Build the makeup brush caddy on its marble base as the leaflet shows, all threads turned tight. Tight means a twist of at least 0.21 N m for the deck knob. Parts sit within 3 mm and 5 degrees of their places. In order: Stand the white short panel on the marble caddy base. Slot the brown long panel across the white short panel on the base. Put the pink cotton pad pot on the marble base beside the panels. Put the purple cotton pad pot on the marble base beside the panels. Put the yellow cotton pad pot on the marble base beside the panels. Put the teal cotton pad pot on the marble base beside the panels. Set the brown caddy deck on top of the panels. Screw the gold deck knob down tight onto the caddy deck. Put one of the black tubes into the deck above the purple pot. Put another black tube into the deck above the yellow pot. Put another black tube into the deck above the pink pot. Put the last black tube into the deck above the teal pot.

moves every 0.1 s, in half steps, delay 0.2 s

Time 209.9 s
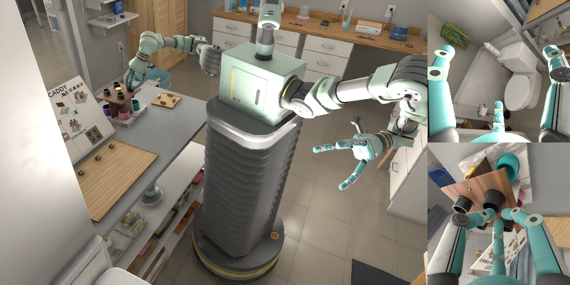C538 R404676584456589487533502406014t500484646i513507646m487507646e483641634 L595641416407521468475529592142t500582647i571459647m429459647e620571410

hold
hold
R502494501
hold
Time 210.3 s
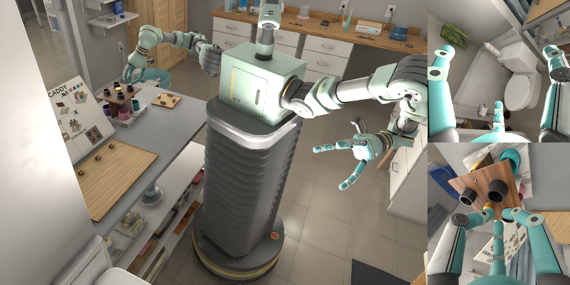C538 R404671584456589487533502406015t500484646i513508646m487508647e482639634 L595641416407521468475529592142t500582647i571459647m429459647e620571410

hold
R518488496t500491500i508505500m492505500
R535478489t500483500i515509500m485509500
R558464483t500477500i521512500m479512500
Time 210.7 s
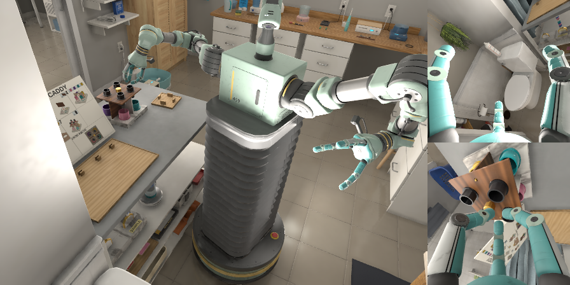C538 R405670583456589487533502406024t500479646i517510646m483510646e482639635 L595641416407521468475529592142t500582647i571459647m429459647e620571410

R573456476t500481500i518510500m482510500
R582450475
R582452472e518486505
R573458476e517492506
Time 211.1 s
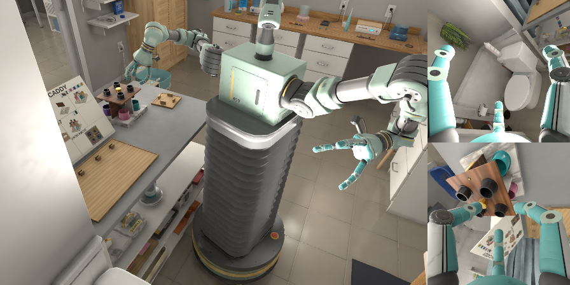C538 R415665580456589487533502405066t500458646i535520647m465520647e486636636 L595641416407521468475529592142t500582647i571459647m429459647e620571410

R557466482e508492502
R537478490e507498504
hold
hold
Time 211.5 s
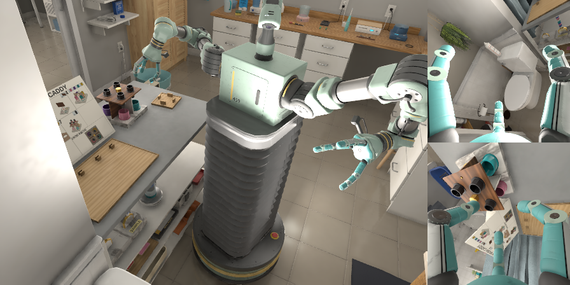C538 R425659576456589487533502405070t500457646i537521646m463521647e488635636 L596641416407521468475529592142t500582647i571459647m429459647e620571410

hold
hold
hold
hold
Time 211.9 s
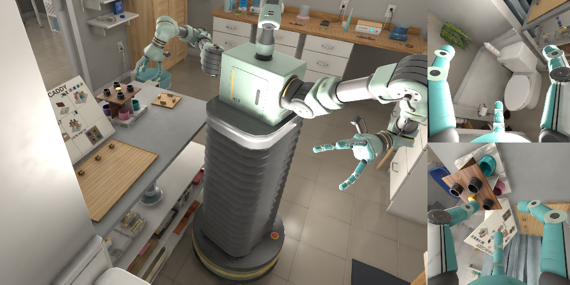C538 R425658576456589487533502406070t500457646i537521646m463521647e488635636 L595641416407521468475529592142t500582647i571459647m429459647e620571410

hold
hold
hold
hold
